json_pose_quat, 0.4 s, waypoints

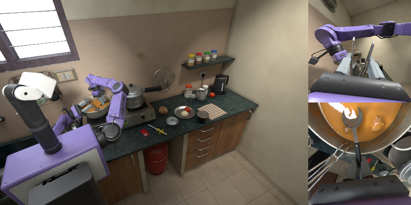R 561 -341 315, -20 -15 -97, 60 -80 0, 14. L 490 -224 391, -10 -91 40, -93 -6 -37, 49. Base. Camera -543 -139 974, 71 -45 -55, -56 -83 -5
{"right": {"position": [0.561, -0.341, 0.315], "rotation": [0.041, 0.941, 0.314, -0.118], "gripper": 0.014}, "left": {"position": [0.490, -0.224, 0.391], "rotation": [0.492, 0.275, -0.476, 0.675], "gripper": 0.049}, "base": [0.000, 0.000, 0.000]}

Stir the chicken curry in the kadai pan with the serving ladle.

{"right": {"position": [0.604, -0.312, 0.294], "rotation": [0.013, 0.938, 0.345, -0.033], "gripper": 0.000}, "left": {"position": [0.489, -0.224, 0.392], "rotation": [0.491, 0.273, -0.479, 0.674], "gripper": 0.039}}
